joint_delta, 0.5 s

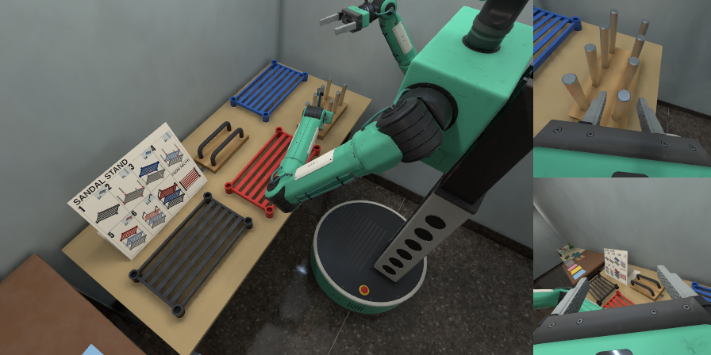R joints 19 28 -3 132 -103 64 -4, 517 -140 500, 50 86 -15, 82 -52 -24, 110. L joints 35 23 -74 103 -136 39 -6, 465 -115 139, 21 -77 -61, -97 -26 0, 50. Torso joints 719. Base. Camera 9 816 1074, 37 -44 -82, -77 -64 0

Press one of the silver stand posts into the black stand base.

L497471496463494490493500
